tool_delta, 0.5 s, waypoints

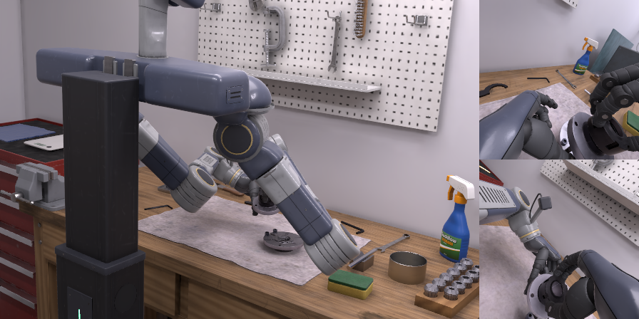R 98 516 1613, 1 94 33, 17 -33 93, 42, tips 15 18 124, 24 74 125, 6 76 126, -10 43 56, -22 42 51. L 119 587 1669, 38 57 -73, -89 0 -46, 67, tips 15 9 124, 16 -102 125, 6 -44 75, -10 -40 66, -21 -39 60. Base. Camera 677, 1 26 97, 100 -4 0

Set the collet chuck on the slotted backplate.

R459486525524488542485t501525494i498489498m500486496r500500500l500500500 L500500499500500500501t500500500i500500500m500500500r500500500l500500500 B500500500
